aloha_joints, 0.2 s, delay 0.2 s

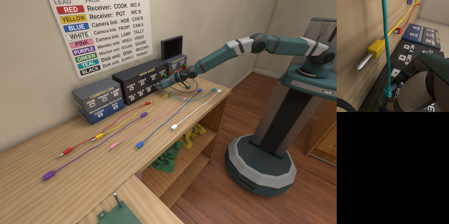R joints 51 76 48 -10 -69, 577 -687 41, -3 -86 -51, 100 -5 2, 8, tips 16 32 124, 15 65 125, 7 45 64. Torso joints 650. Base. Camera 1203 -26 540, -58 -53 -62, -67 74 0
[0.895, 1.319, 0.835, -0.180, -1.209, 0.08, 0.016, 0.032, 0.124, 0.015, 0.065, 0.125, 0.007, 0.045, 0.064, 0.650, 0.000, 0.000, 0.000]

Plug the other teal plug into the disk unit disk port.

[0.892, 1.303, 0.862, -0.191, -1.208, 0.17, 0.016, 0.025, 0.125, 0.015, 0.068, 0.126, 0.006, 0.044, 0.072, 0.650, 0.000, 0.000, 0.000]
